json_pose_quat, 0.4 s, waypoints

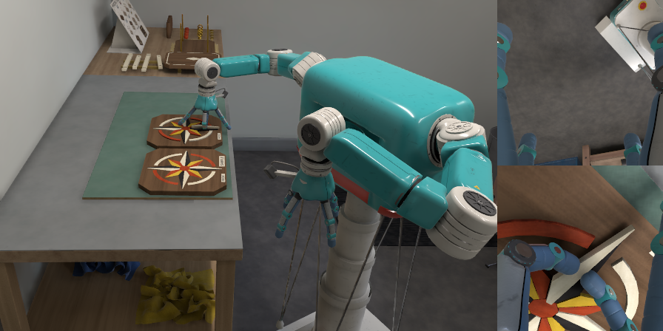R 211 -595 31, 2 0 -100, 56 83 1, 7, tips 0 -10 112, 86 0 117, 0 10 112, -90 0 114. L 404 206 199, 0 0 -100, 0 -100 0, 126, tips 0 73 123, 73 0 123, 0 -73 123, -73 0 123. Base. Camera 972 802 793, -49 -71 -50, -84 54 5
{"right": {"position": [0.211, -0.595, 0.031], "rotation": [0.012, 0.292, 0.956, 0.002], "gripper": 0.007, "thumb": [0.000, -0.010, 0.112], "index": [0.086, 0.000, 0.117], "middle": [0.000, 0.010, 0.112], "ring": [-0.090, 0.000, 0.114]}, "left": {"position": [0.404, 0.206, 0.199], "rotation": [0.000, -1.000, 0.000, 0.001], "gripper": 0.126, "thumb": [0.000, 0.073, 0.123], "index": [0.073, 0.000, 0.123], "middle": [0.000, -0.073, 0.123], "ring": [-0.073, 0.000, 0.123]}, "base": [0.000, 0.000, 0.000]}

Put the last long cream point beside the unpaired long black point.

{"right": {"position": [0.213, -0.595, 0.028], "gripper": 0.000, "thumb": [0.000, -0.006, 0.110], "index": [0.090, 0.000, 0.113], "middle": [0.000, 0.004, 0.109], "ring": [-0.091, 0.000, 0.114]}}
